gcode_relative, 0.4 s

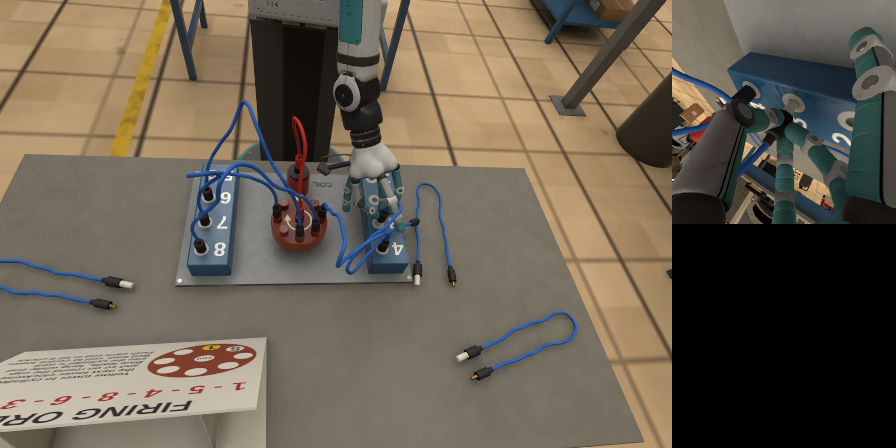R 599 226 899, 50 34 -80, -60 80 -4, 10, tips 0 -14 145, 89 -29 145, 5 7 144, -8 14 147, -89 -29 145. Base. Camera 1055 63 1537, -54 9 -84, -2 99 12

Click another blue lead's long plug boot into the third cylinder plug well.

G91 G1 X-0.6 Y-2.5 Z-2.4 A0.0 B0.0 C0.0 S0.4
